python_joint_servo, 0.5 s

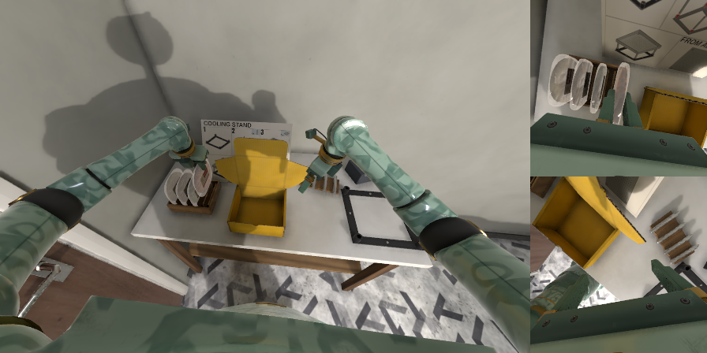R joints 51 21 -46 90 92 -121 33, 507 -111 249, 14 19 -97, 82 -57 0, 110. L joints 52 42 -53 85 81 -95 61, 555 304 216, 30 0 -95, -1 -100 0, 15. Torso joints 487. Base. Head 6 49. Camera 105 8 702, 66 7 -75, 10 -99 0
right.servo_j([0.885, 0.363, -0.798, 1.575, 1.608, -2.110, 0.572])
right.gripper.move(0.110)
left.servo_j([0.910, 0.741, -0.916, 1.485, 1.411, -1.666, 1.056])
left.gripper.move(0.015)
torso.move(0.487)
base.move(0.000, 0.000, 0.000)
head.move(0.100, 0.849)

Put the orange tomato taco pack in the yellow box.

right.servo_j([0.885, 0.363, -0.797, 1.572, 1.608, -2.108, 0.568])
left.servo_j([0.755, 0.814, -0.830, 1.751, 1.543, -1.474, 1.163])
left.gripper.move(0.000)
head.move(0.098, 0.848)
